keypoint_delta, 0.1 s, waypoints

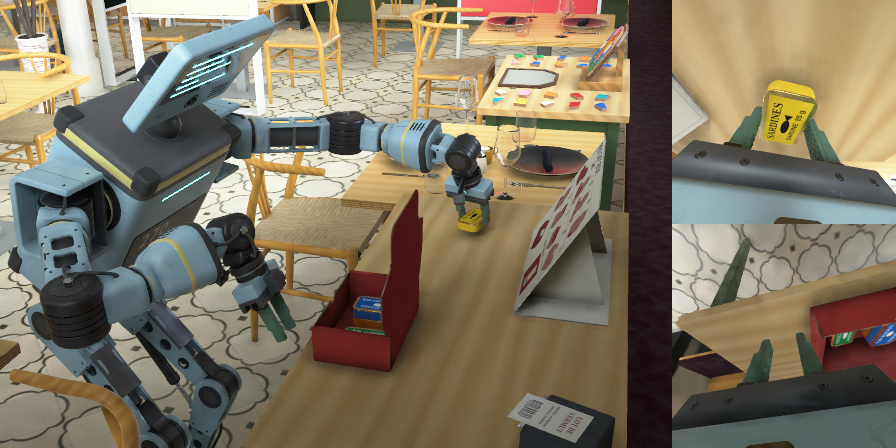R -127 810 1307, 42 89 -14, 32 0 95, 34. L 322 870 1914, 20 94 28, -81 0 59, 57. Base. Camera 1692, -2 42 91, 100 4 0

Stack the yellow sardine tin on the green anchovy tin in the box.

R501499499499501501498501501 L446428456518500496498499490 B500500500
